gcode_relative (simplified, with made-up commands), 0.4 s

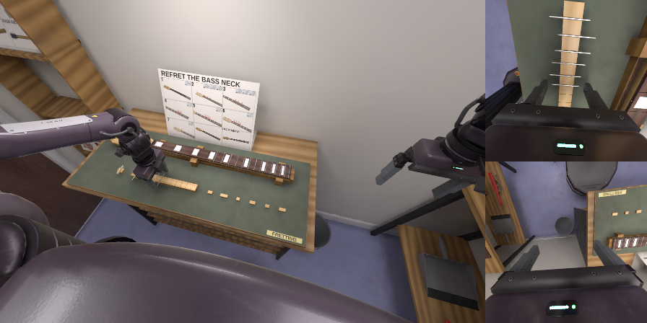R 420 -291 304, 0 0 -100, 0 100 0, 110. L 394 433 47, 0 0 -100, 100 1 0, 72. Base. Head 16 54. Camera 125 21 680, 56 16 -82, 27 -96 0

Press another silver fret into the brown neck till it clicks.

T2 G91 G1 X0.2 Y0.5 Z-5.2
